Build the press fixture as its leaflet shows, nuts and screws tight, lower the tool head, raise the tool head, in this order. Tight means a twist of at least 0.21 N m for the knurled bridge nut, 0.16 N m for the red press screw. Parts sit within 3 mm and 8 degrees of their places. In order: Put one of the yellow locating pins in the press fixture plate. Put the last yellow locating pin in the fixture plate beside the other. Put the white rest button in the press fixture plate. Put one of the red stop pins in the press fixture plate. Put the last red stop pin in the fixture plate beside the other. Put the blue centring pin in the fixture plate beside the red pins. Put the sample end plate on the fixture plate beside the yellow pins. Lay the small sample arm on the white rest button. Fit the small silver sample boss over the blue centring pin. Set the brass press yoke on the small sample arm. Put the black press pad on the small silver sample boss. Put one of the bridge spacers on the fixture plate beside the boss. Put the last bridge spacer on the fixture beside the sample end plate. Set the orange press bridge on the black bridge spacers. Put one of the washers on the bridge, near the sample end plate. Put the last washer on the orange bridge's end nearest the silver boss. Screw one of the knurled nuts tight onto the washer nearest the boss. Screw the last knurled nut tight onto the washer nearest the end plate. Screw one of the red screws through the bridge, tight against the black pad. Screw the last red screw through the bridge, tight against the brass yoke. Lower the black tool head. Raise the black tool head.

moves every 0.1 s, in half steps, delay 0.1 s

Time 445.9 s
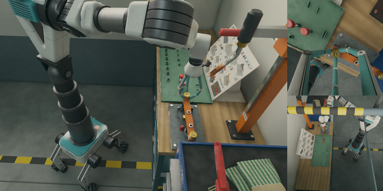C547 R556671416500600500494500400024t500482698i517510699m485510699e511547353

hold
R497496499499498498500t500515496i480490493m519488493
R497496499499494498500t500501500i500499500m501500500
R497496499500480500500t500499500i501500500m500501500
R497496499500460500500t500499500i502500500m499501500
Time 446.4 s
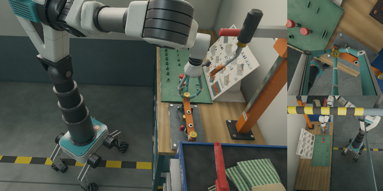C547 R556670416500600500498500400028t500480699i518511699m483510700e511547353

R497496499500428500500t500499499i502500499m499501499
R496496500500394500500t500498499i502501499m499501499
R496498500500368500500t500494500i504503500m495503500
R496498502500354500500t500494501e502506499
R498498501500350500500t500496501
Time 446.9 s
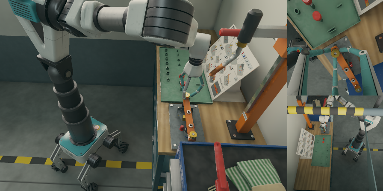C547 R556670416500600500565500424039t500474699i522513699m478513699e511546353

R498498501500348500500
R497498499500348500500
R497498499500348500500
R497496499500348500500e503506501
R496496500498348501500
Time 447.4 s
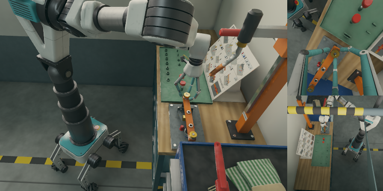C547 R556670416500600500598500521041t500473699i523513699m477514700e511546353

R496498502498348501500
R496498502500348500500
R498498501500348500500
R497496499500348500500e502506499
R497498499500348500500
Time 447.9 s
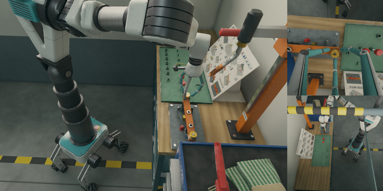C547 R556670416500600500527500596041t500473699i523513699m477514700e511546353

R497498499500348500500
R497498499500348500500
R497496499500348500500
R498496501500348500500
R498498501500348500500e503508501
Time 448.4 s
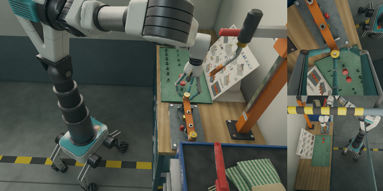C547 R556670416500600500428500569041t500473699i523513699m477514700e511546353

R498498501500348500500
R496498500500348500500
R497496499499348498500
R496496500500348500500
R498496501500348500500
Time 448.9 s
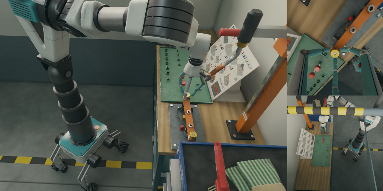C547 R556670416500600500405500469041t500473699i523513699m477514700e511546353

R498498501500348500500e502506499
R497498499500374500500
R496498500500420500500
hold
hold
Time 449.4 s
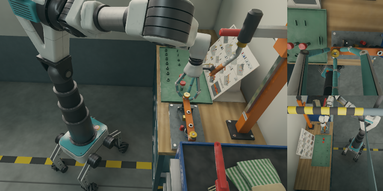C547 R556670416500600500454500411041t500473699i523513699m477514700e511546353

hold
hold
Rt500502500i499499501m502498500
R497498499500502500500t500505500i497498501m504497500
R497498499500504500500i496498500m504497500
R497498499500506500500t500505500i495497500m504498500
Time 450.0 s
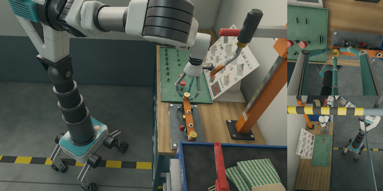C547 R556670416500600500454500411034t500477699i521512700m480511700e511546353

R498498501500512500500t500505500i495497500m504498500
R498496501500524500500t500505500i496497500m504498500
R497498499500562500500t500499500i500500499m504498500
R497498499499604498500t500506498i490495497m508495497
R497498499499636498500t500518494i475488491m521486491
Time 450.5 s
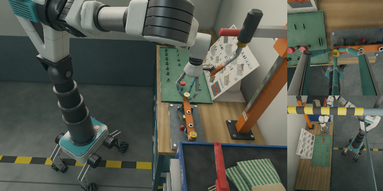C547 R556670416500600500430499429028t500479700i518510699m484511700e511546353

R498498501501650497500t500523491i471485488m525483488e501506497
R498498501502654499500t500522492
R497496499502656499500t500523492i472484488m527482487
R496496500500656500500t500525491i468482485m530479485
R496496500500656500500t500528489i465480482m534477482
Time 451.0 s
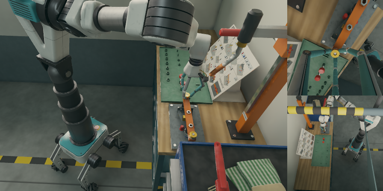C547 R556671416500600500404500529025t500481699i516510699m484510699e511546353

R496496500500656500500t500529489i463479482m535476481e502508499
R496496500500656500500
R497496499500656500500t500526490i468481485m532479484
R497496499500658500500t500523492i471483487m528481486
R497496499500658500500t500520493i475485489m525483488
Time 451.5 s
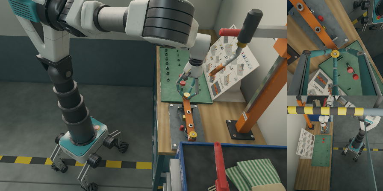C547 R556671416500600500483500599025t500481699i516510699m484510699e511546353

R496496500500658500500t500523492i471483487m529480486e502506499
R496496500500656500500t500526490i467481484m532478483
R496498500500656500500t500529489i464479482m536476481
R496496500500656500500
R496496500500656500500t500526490i468481485m532478483
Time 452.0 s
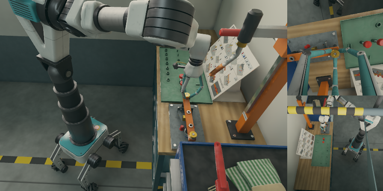C547 R556671416500600500581500559025t500481698i516510699m484510699e511546353

R496496500500656500500t500529489i464479483m536476481e502508499
R496496500500656500500
R496496500500656500500i464478482
R497496499500658500500m536476480
R497498499500658500500
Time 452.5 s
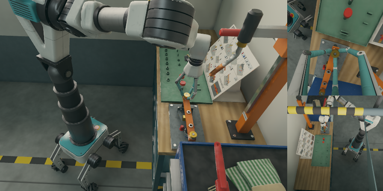C547 R556671416500600500588500453024t500481698i516510699m484510699e511546353

R496498500502658499500e503510501
R496496500502656499500
R496496500502648499500
R498496501500606500500
R498496501500560500500
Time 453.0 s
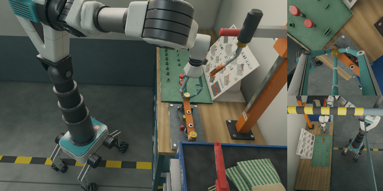C547 R556671416500600500504500400024t500481699i516509699m485510699e511547353

Rt500522493i472484488m526480487
Rt500520493i474485489m524481488
hold
hold
R496496502500496500500t500510497i487492496m513490495
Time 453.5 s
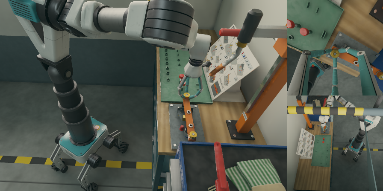C547 R556671416500600500494500400025t500481699i516510699m484509699e511547353

R496496500500490500500t500500501i500499500m501500500
R496496502500470500500t500499500i501500500m500501500
R496498500500444500500t500499500i502500500m499501500
R496498500500408500500t500498499i502500499m499501499
R497498499500380500500t500497500i502500500m498501500
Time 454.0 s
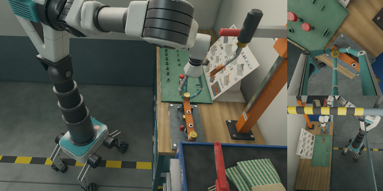C547 R556671416500600500522500402031t500478699i519512700m481510699e511546353

R497498499500360500500t500494500i505502500m495503500e502506499
R497498499500352500500t500496500
R498498501500350500500t500498500
R498498501500348500500
R498498501500348500500t500500501
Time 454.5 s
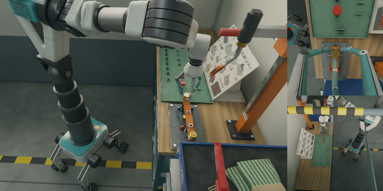C547 R556671416500600500595500468041t500473699i524514700m477513699e511546353

R497498499500348500500
R497496499500348500500e502506499
R497496499500348500500
R497496499500348500500
R497498499499348498500
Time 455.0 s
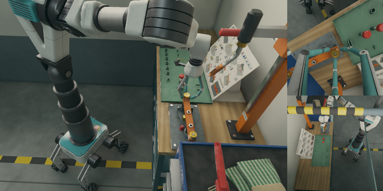C547 R556671416500600500573500569041t500473700i524514700m477513699e511546353

R498498501499348498500
R496498502500348500500e503506501
R496498502500348500500
R496498500500348500500
R497498499500348500500
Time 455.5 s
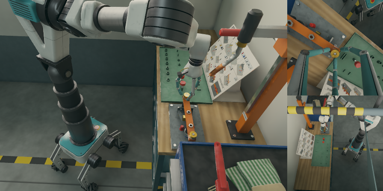C547 R556671416500600500474500596041t500473700i524514700m477513699e511546353

R497496499500348500500
R498496501500348500500e502506499
R498496501499348498500
R498498501499348498500
R496498500499348498500
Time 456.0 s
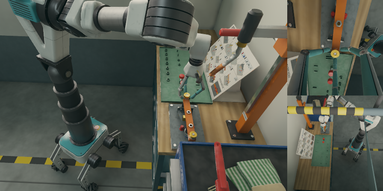C547 R556671416500600500402500522041t500473700i524514700m477513699e511546353

R496498500500348500500
R497496499500348500500
R498496501500348500500e502508499
R498498501500356500500
R498498501500396500500
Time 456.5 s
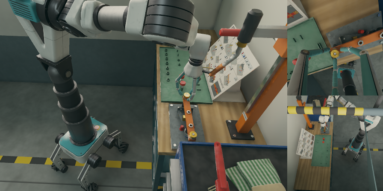C547 R556671416500600500434500425041t500473700i524514700m477513699e511546353

R497498499500442500500
hold
hold
hold
hold
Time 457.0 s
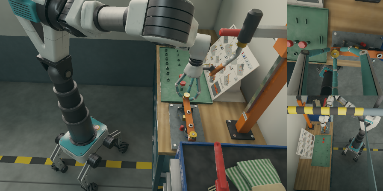C547 R556671416500600500455500411041t500473700i524514700m477513699e511546353

Rt500506500i496497500m504498500
R496498502500502500500
R496498502500504500500t500506500i495498500m504498500
R498498501500508500500t500506500i495498500m504498500
R497496499500512500500t500501500i495498500m504498500
R497496499500524500500i500499500m504498500
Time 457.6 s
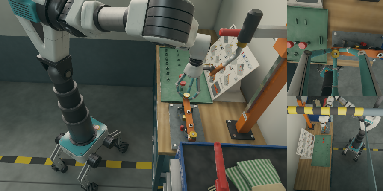C547 R556671416500600500452500412029t500480700i518511700m482511700e511546353

R497496499500562500500t500508498i493496498m506496498
R497498499500604500500t500520493i479489492m519488492
R497498499499636498500t500526491i471485488m525484489
R497498499499650498500t500524491m525484489e502506499
R495496498500654500500t500526490i470483486m528481486
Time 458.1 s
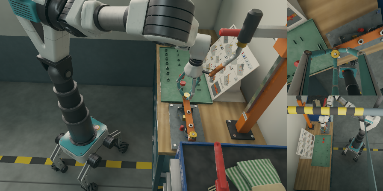C547 R556671416500600500407500463025t500482699i517510699m484510699e511546354

R496496500500656500500t500528489i466481484m532479484
R496496500500656500500t500531487i463479481m535477481
R496496500500656500500m535478482
R496496500500656500500m535477482e501508497
R494496501502658499500t500530488
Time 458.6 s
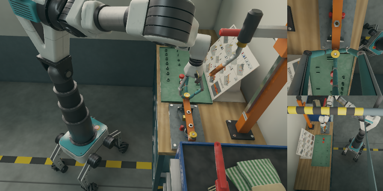C547 R556671416500600500426500567024t500483699i516510699m484510699e511546353

R494496501500658500500
R494496501500656500500
R496496502500656500500
R496496502500656500500e501506497
R496496502500658500500
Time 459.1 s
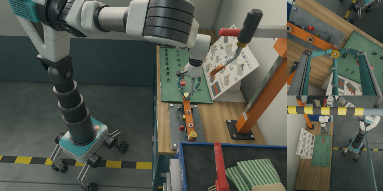C547 R556671416500600500527500596024t500482699i516510699m484510699e511546353

R496496502500658500500
R496496502500656500500
R496496502500656500500
R498496501500656500500e501508497
R498496501500658500500
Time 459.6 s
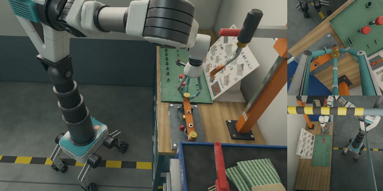C547 R556671416500600500598500518024t500483699i516510699m484510699e511546353

R498496501500658500500
R497496499499656498500
R497496499499656498500
R497496499499656498500e501506497
R497496499500658500500
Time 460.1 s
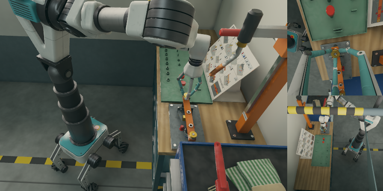C547 R556671416500600500559500420024t500483699i517510699m484510699e511547353

R497496499500650500500
R497496499500608500500t500527490i466481484m531478484
Rt500524491i470483486m528480486
Rt500521493i473485488m524482488
hold
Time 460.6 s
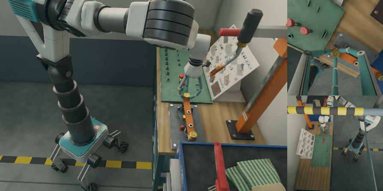C547 R556671416500600500495500400025t500482699i517510699m484510699e511547353

hold
hold
R495496498500498500500t500511497i486492495m513491495
R495496498500492500500t500501500i500500501m500500501
R495496498500470500500t500499500i501500500m499501500
R496496500500444500500t500499500i501501500m499501500
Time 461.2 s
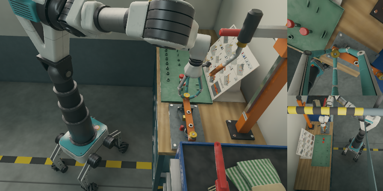C547 R556671416500600500497500400028t500480700i518511700m482510700e511547353

R496498500500408500500t500499499i501501499m499501499
R497498499502380499500t500498499i502501499m498501499
R497498499502360499500t500494500i505502500m495503500e503508501
R497496499500352500500
R498496501500350500500
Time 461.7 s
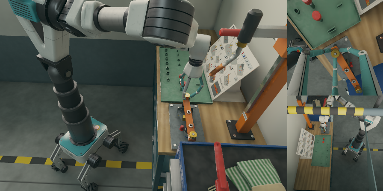C547 R556671416500600500565500424037t500475699i522513699m479512699e511547353

R498498501500348500500i501500500
R498498501500348500500
R497498499500348500500
R497496499500348500500e503508501
R496498500500348500500
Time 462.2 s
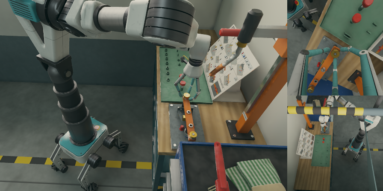C547 R556671416500600500598500521041t500473700i524514700m477513699e511546353

R496498502500348500500
R496498502500348500500
R498496501500348500500
R497498499500348500500
R497498499500348500500e502506499
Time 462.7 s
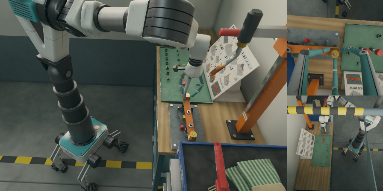C547 R556671416500600500527500596041t500473700i524514700m477513699e511546353

R497498499500348500500
R498496501500348500500
R497496499500348500500
R497498499500348500500
R497498499499348498500
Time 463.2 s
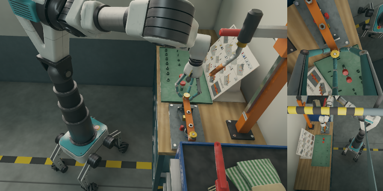C547 R556671416500600500428500569041t500473700i524514700m477513699e511546353

R498498501499348498500e502506499
R496496502500348500500
R496496502500348500500
R496498500500348500500
R497498499500348500500
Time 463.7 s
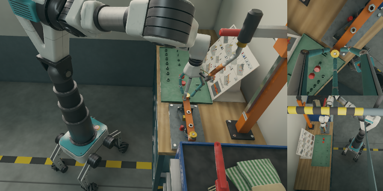C547 R556671416500600500405500469041t500473700i524514700m477513699e511546353

R497498499500356500500
R498496501500396500500
R498496501500442500500
hold
hold
